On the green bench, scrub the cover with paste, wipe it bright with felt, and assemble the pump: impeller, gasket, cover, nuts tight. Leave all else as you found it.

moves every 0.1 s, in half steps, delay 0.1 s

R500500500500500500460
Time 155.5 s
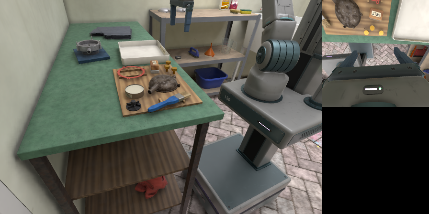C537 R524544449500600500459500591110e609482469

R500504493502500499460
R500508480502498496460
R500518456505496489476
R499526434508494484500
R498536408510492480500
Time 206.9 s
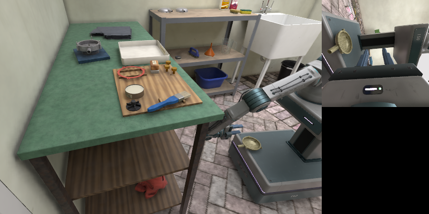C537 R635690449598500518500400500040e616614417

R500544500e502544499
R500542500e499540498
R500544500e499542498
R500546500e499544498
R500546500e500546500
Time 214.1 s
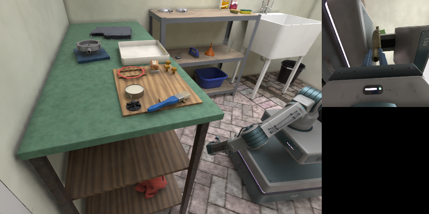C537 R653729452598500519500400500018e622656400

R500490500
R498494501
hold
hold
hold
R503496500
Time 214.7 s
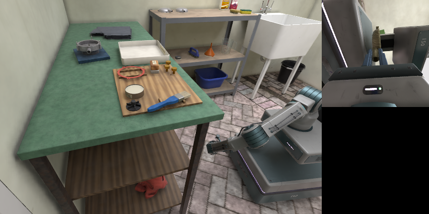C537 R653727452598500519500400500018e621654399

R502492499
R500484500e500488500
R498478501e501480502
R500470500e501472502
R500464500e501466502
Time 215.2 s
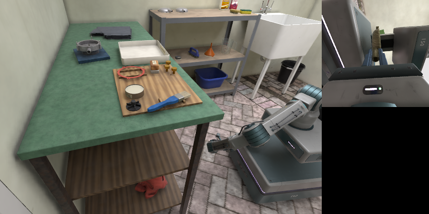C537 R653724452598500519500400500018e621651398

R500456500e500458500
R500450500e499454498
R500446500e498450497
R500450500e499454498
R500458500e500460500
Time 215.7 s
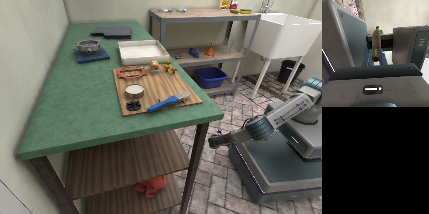C537 R653711452598500519500400500018e621640398

R500460500e501464502
R500458500e501460502
R500452500e500454500
R500456500e500458500
R500458500e500460500
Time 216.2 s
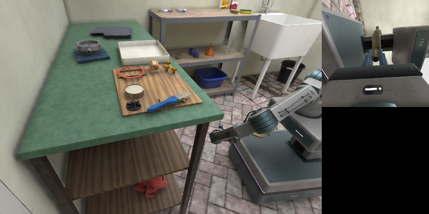C537 R653700452598500519500400500018e621629398

R500460500e501462502
R500456500e501458502
R500452500e500456500
R500454500e500456500
R500456500e501458502
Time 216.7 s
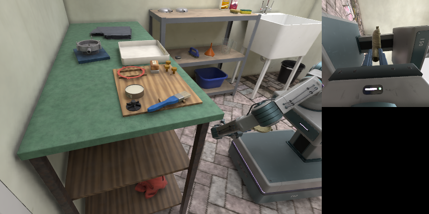C537 R653689452598500519500400500018e621618398

R500456500e501458502
R500452500e500454500
R500454500e500456500
R500456500e500458500
R501458502e501460502
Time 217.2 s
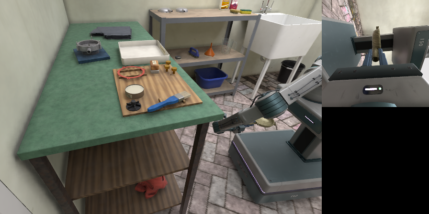C537 R653678452598500519500400500018e621606398

R500456500e501458502
R500450500e500452500
R500450500e500452500
R500452500e500454500
R500454500e500458500
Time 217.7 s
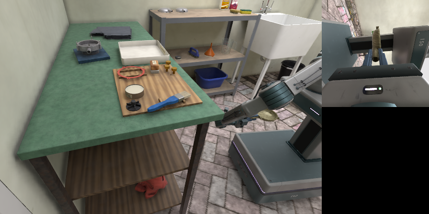C537 R653666452598500519500400500018e621594398

R500456500e500458500
R500458500e500460500
R500460500e501462502
R502456499e500458500
R500458500e501460502
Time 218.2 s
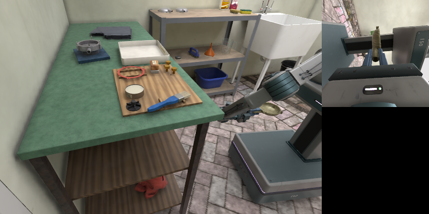C537 R653655452598500519500400500018e621583398

R500454500e500458500
R501456502e501460502
R501458502e500460503
R500464500e501464504
R500468500e501468504
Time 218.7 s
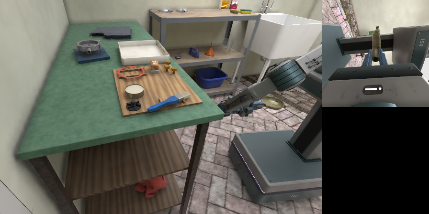C537 R653644452598500519500400500018e621572398

R500476500e502476503
R500484500
hold
hold
R500496500
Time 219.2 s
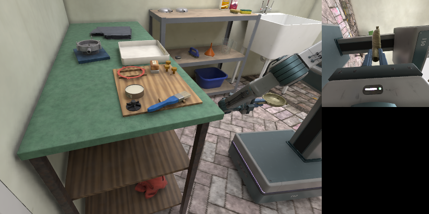C537 R653640452598500519500400500018e621567399

hold
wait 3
R497498500
R493496500500500500500e493488507
R487496502500498503500e488478514
R481496504499496506500e483470517
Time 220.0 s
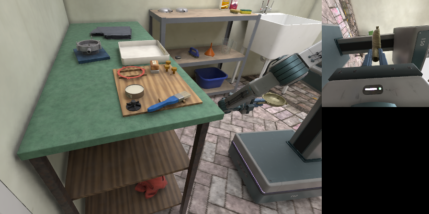C537 R652640452598500519500400500018e621566399

R474494502499496508500e481464518
R468492501498496511500e478458524
R463490500496498515500e477446526
R457492499496498518500e479444525
R453488497495498521500e480434527
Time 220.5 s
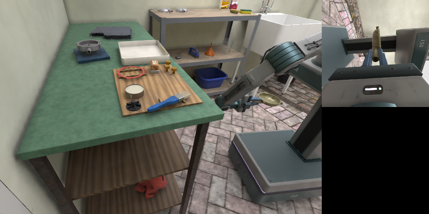C537 R645638452597510522510401502018e616556404

R449486495493498525500e482430526
R449486495492498530500e484420526
R451486494493500535500
R450484492491502539500e495404524
R453484492490502541500e498400528
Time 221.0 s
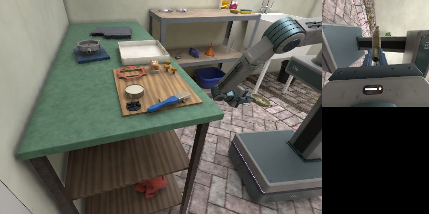C537 R632636451591535522534406508018e611537410

R453484492488502545500e505394531
R454484491488504548500e512392531
R454484491489504553500e518394532
R454482491488504555500e524394537
R454480491488504555500e529398541
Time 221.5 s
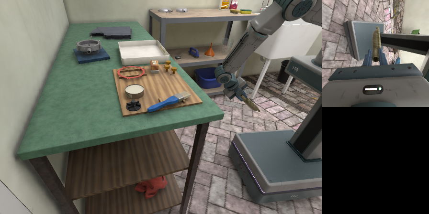C537 R620632449568572515571431515018e613510418

R455478493488506555500e534406547
R458478493489506557500e536414553
R458476493489506557500e537422557
R458474493490504554500e535432566
R456472494491504553500e536444573
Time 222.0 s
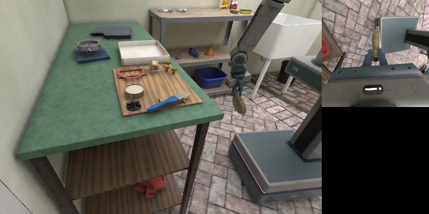C537 R609627446523597504596477516018e622487431

R456468494493506552500
R456462494493506552500
R454456494494506554500e532470575
R451446494494506554500e531474557
R444432491493508555500e529474531
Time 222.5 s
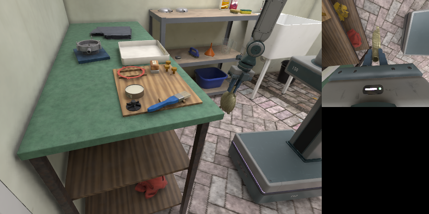C537 R597618445475597498596525511018e630475450

R434408491495508558500e535464504
R427378488496510560500e548450480
R433362486497508551500e562438463
R450370489497506537500e569438455
R464386491499504526500e572444456
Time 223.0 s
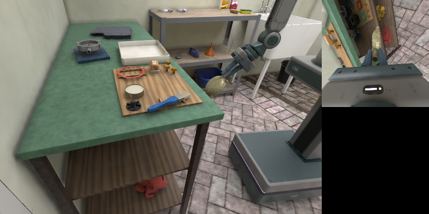C537 R581592442432574498574568502018e641464450

R475398493501502519500e570452460
R483406493501502514500e569458465
R491416494499502513500e566464475
R494424495500500510500e562470483
R496432495500500507500e556476489
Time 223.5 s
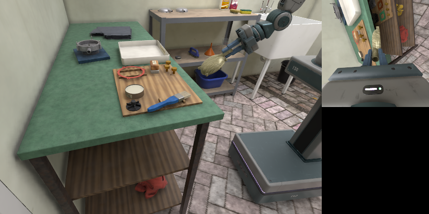C537 R575567440421562500562579500018e660451441

R498440494500500507500e551480495
R502450496e543486498
R502458496499500506500e537488500
R502466496499500506500
R502474499
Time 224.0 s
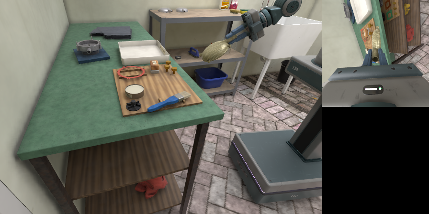C537 R575552439418558500558582500018e673446439

R502482499
R500490500500500503500
hold
hold
hold
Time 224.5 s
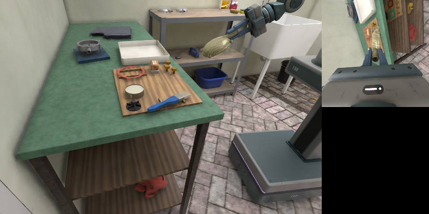C537 R575548439417556499556583500018e676445439

R496496498501498504500
R489494495500496510500
R479490488500494517500
R468486483500492524500
R456488477499490530500
